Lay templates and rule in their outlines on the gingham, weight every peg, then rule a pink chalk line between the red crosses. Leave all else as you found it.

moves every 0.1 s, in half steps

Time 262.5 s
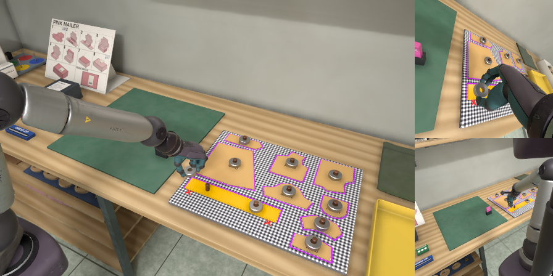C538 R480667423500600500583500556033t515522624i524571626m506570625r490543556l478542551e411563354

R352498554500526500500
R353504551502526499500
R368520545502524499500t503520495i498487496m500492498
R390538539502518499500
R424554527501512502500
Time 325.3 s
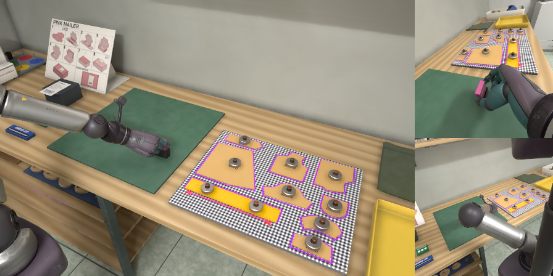C538 R456671459533571562588500452022t514521624i515570625m506545563r490543556l478541551e344589413

Rt499513497i501491498m500500499
Rt499511498i501493499
Rt499511498
hold
Rt499509499i500493499
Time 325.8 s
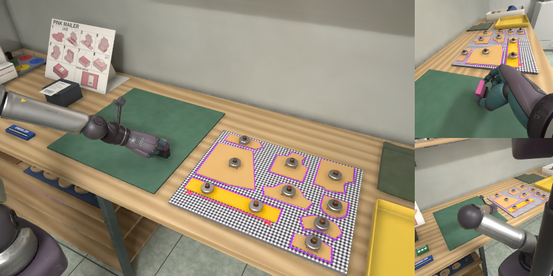C538 R456671459534571562588500452022t514521624i516572626m506545562r490543556l478541551e343590413

Rt500503500i500497500
Rt500499500i500501500
R501500497t500497500i500503500
Rt500495500i500505500
Rt500486500i500514500m500499505r500500503l501498502
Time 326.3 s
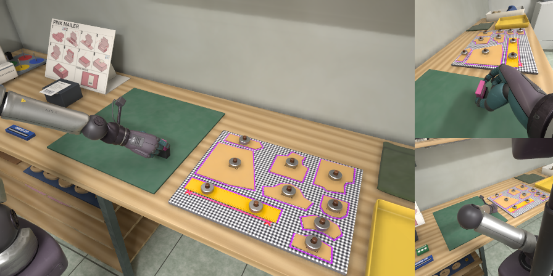C538 R456671459534571562588499452027t514518625i515575626m506545562r490543556l478541551e343590413

Rt501488500m500498507r500500504l500498505
R501496497i500508499m500499508r500499504l501498505
R501490497m500500507r500497504l500499503
R501476497m500500505r500497504l500500502
R501460497l500500502
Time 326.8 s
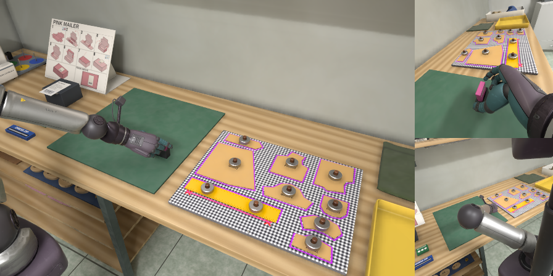C538 R456670459534571562588499452044t515506625i515587625m506544573r490540562l478539556e343590412

R498446496498500501500t500501500r500500502
R497438495495498503500m500500501r500500502l501500502
R494432492489496505500
R489428487485492510500
R485426483479490511500r500500501l500500501
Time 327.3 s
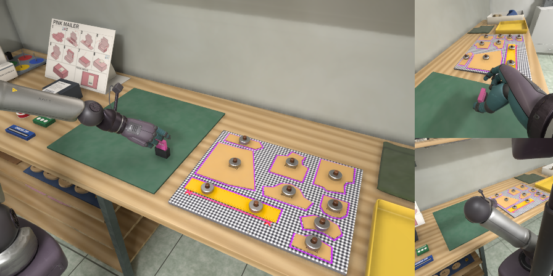C538 R455659458531574559589499454043t515507625i515587625m506544574r490540565l479539559e345579403

R481426480473488513500
R478426478469486513500e555426399
R477426476465484515500e558434402
R476430474463484516500e555446412
R476436474463484516500e547460429
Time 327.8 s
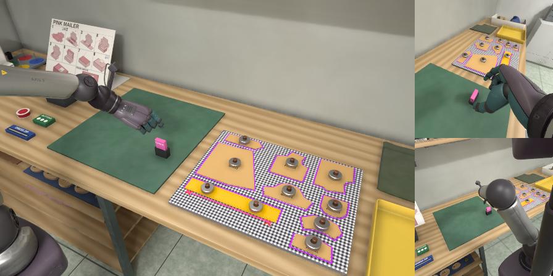C538 R450645454519588544593499463043t515507625i515587625m506544574r490540566l479539560e355565384

R479450481470488512500e533474450
R484466486479492508500
hold
hold
R499496498498498501500
